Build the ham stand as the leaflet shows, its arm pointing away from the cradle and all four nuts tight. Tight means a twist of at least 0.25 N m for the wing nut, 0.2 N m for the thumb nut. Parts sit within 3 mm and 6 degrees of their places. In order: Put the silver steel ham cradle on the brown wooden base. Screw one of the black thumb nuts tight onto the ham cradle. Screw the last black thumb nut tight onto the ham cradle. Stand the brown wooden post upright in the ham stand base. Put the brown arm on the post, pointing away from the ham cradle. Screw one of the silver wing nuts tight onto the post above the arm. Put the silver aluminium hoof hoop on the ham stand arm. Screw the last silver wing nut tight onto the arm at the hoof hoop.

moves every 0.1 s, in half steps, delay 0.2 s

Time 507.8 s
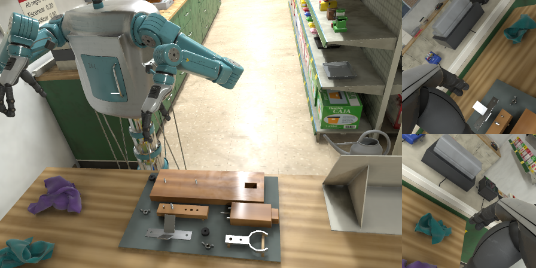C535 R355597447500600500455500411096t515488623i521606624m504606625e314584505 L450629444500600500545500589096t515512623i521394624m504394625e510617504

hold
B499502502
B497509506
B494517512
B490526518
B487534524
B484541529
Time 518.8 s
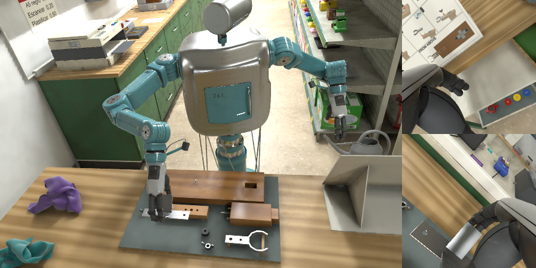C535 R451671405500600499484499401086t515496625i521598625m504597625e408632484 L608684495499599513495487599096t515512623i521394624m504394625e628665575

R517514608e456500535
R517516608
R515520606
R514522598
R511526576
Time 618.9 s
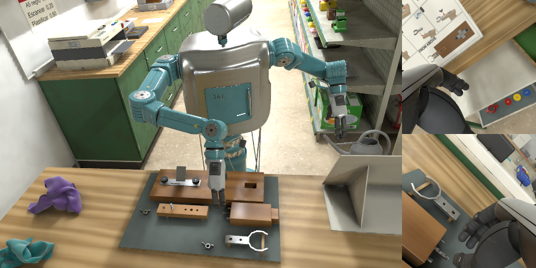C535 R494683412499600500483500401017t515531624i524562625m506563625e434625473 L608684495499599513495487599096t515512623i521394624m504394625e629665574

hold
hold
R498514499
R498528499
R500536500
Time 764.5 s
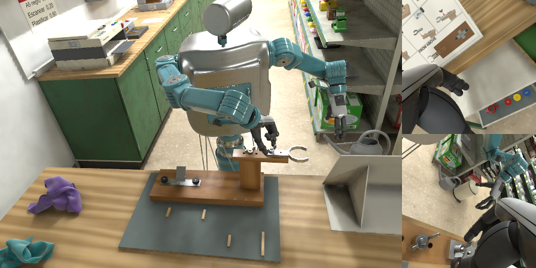C535 R535651434527594480560500580015t515526625i515568626m507544574e467615475 L608684495499599513495487599096t515512623i521394624m504394625e629665575

R502500501500500500500t501516496i502485496
Rt501513497m500500497
R500500500500502500500t501512497i502489497m500500497
R500504500502506504500t501513496i502487496m500500497
R501508498505514506500t501514496m500500497
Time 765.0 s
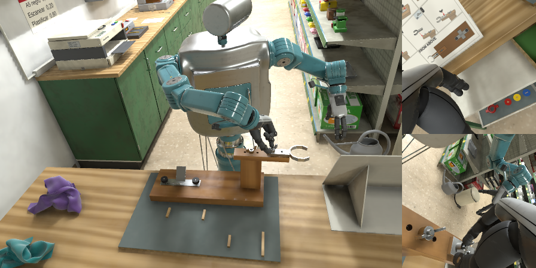C535 R535651434530593480556500583007t516531623i516562624m507544570e467616475 L608684495499599513495487599096t515512623i521394624m504394625e629665574

R504508498510530513500t501515496i502486496m500500497
R505508496516542519500i502485496m500500497
R505508496520546520500t501515495m500500497
R504508495523546520500
R503510492524548518500m500501498
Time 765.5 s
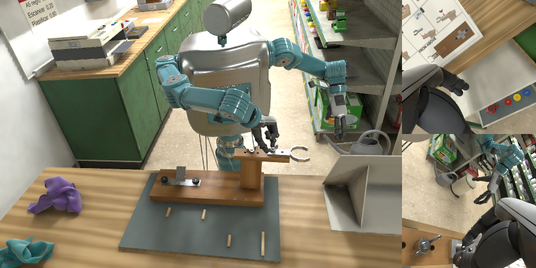C535 R535651434517597483574499568006t516531624i516562624m507544566e467615475 L608684496499599513495487599096t515512623i521394624m504394625e629665575

R503510492522548517500t501513496i502489496
R500510493516550512500t500504499i501496499e475496494
R499510492511552506500t501502499i500498499m500500502e445496486
R498510493506556502500t501504499i500497499e431492486
R497512498503556502500t500503500i500497500m500499503e432488491
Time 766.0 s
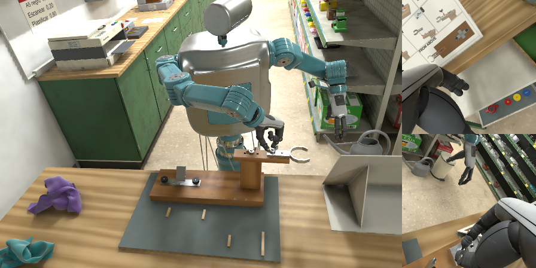C535 R536650434501600498595500531000t515537622i517556623m507545563e468614475 L609684496499599513495487599096t515512623i521394624m504394625e629665575

R497510498502556501500t500504499e440480497
R500500497500484500500t500505499i500496499m500500501
R500502497t501506499i501495499m500501499
Rt501506499i501494498
Rt501507498i501493498
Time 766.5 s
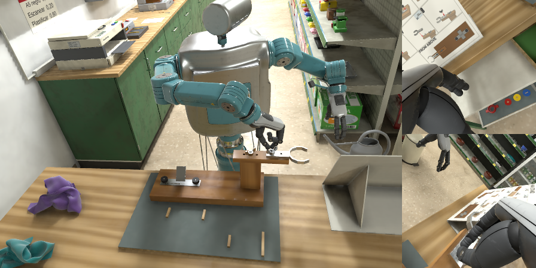C535 R536650434500600500599500511000t516541621i517554623m507544566e458611474 L608684496499599513495487599096t515512623i521394624m504394625e629665575

Rt501509497i501492497m500500499
Rt501510496i502490496m500500499
R498502499t499494503i499505503m499499509
R498494499t499498501i499503501
R498488499t500506498i500496498m500499505
